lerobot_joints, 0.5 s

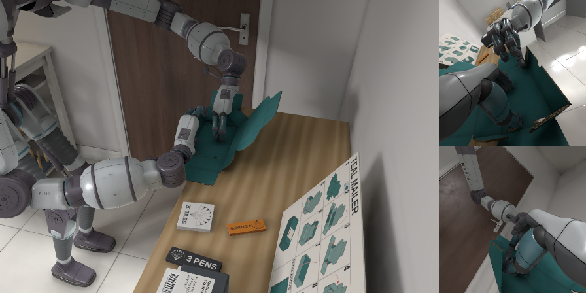R joints 37 22 -32 91 124 -54 -91, 604 85 875, 9 87 -49, 4 49 87, 79, tips 21 8 153, 30 108 154, 6 108 154. L joints 73 49 -68 94 -86 58 128, 668 167 823, 0 0 -100, -10 99 0, 73, tips 21 -11 153, 30 -104 154, 6 -105 154. Torso joints 496. Base. Camera 938 -922 1593, -19 77 -60, 97 25 2
{"right_j1.pos": 37.5, "right_j2.pos": 22.1, "right_j3.pos": -32.1, "right_j4.pos": 91.4, "right_j5.pos": 123.8, "right_j6.pos": -54.1, "right_j7.pos": -90.6, "right_grip.pos": 66, "right_thumb_x.pos": 21.3, "right_thumb_y.pos": 8.4, "right_thumb_z.pos": 153.1, "right_index_x.pos": 29.9, "right_index_y.pos": 107.6, "right_index_z.pos": 154.3, "right_middle_x.pos": 5.7, "right_middle_y.pos": 107.8, "right_middle_z.pos": 154.0, "left_j1.pos": 72.7, "left_j2.pos": 48.8, "left_j3.pos": -67.8, "left_j4.pos": 93.7, "left_j5.pos": -85.9, "left_j6.pos": 58.4, "left_j7.pos": 127.7, "left_grip.pos": 61, "left_thumb_x.pos": 21.4, "left_thumb_y.pos": -11.0, "left_thumb_z.pos": 153.2, "left_index_x.pos": 29.9, "left_index_y.pos": -104.4, "left_index_z.pos": 154.3, "left_middle_x.pos": 5.9, "left_middle_y.pos": -104.6, "left_middle_z.pos": 153.9, "t1.pos": 496.4, "forward.pos": 0.0, "left.pos": 0.0, "turn_left.pos": 0.0}

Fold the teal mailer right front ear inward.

{"right_j1.pos": 39.3, "right_j2.pos": 24.7, "right_j3.pos": -31.0, "right_j4.pos": 90.8, "right_j5.pos": 123.6, "right_j6.pos": -56.0, "right_j7.pos": -88.3, "right_grip.pos": 67, "right_thumb_x.pos": 22.3, "right_thumb_y.pos": 8.4, "right_thumb_z.pos": 153.1, "right_index_x.pos": 29.9, "right_index_y.pos": 107.7, "right_index_z.pos": 154.3, "right_middle_x.pos": 5.8, "right_middle_y.pos": 107.5, "right_middle_z.pos": 154.1, "left_j1.pos": 72.1, "left_j2.pos": 48.5, "left_j3.pos": -68.0, "left_j4.pos": 92.9, "left_j5.pos": -86.1, "left_j6.pos": 58.0, "left_j7.pos": 126.9, "left_grip.pos": 62, "left_thumb_x.pos": 20.5, "left_thumb_y.pos": -11.1, "left_thumb_z.pos": 153.3, "left_index_x.pos": 29.9, "left_index_y.pos": -105.0, "left_index_z.pos": 154.5, "left_middle_x.pos": 5.9, "left_middle_y.pos": -105.0, "left_middle_z.pos": 154.2, "t1.pos": 495.6, "forward.pos": -0.1, "left.pos": 0.0, "turn_left.pos": 0.0}
